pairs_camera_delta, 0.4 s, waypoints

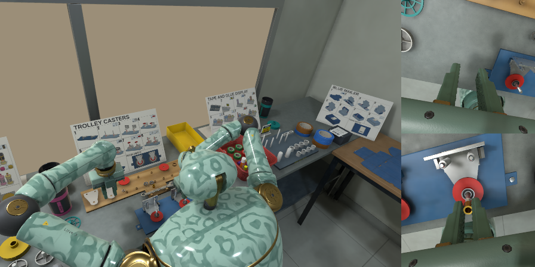R -66 277 1064, -11 81 58, 84 -25 49, 12. L -348 232 915, -10 82 57, 83 -24 50, 24. Base. Camera 926, 10 -81 -58

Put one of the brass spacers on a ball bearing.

R: position x=+0 y=+5 z=+4 rotation rx=-0.1 ry=+0.3 rz=+0.0 grip=-11 | L: position x=+0 y=+0 z=+0 rotation rx=+0.3 ry=+0.2 rz=-0.2 | base forward=+0 left=+0 turn_left=+0.0
